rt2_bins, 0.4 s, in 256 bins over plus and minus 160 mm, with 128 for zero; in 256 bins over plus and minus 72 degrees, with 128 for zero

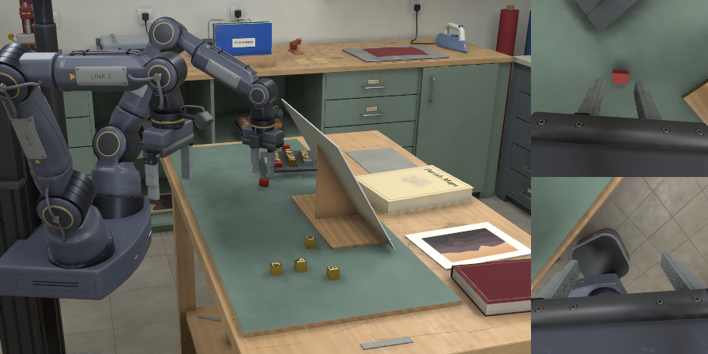R 341 -350 1093, -1 0 -100, -35 -94 0, 110. L 476 203 922, 0 0 -100, 87 -49 0, 40. Base. Camera 636 -1589 1587, -8 93 -36, 100 9 0

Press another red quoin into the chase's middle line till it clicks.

0 128 128 128 128 128 128 0 128 128 123 128 128 128 161 128 128 128
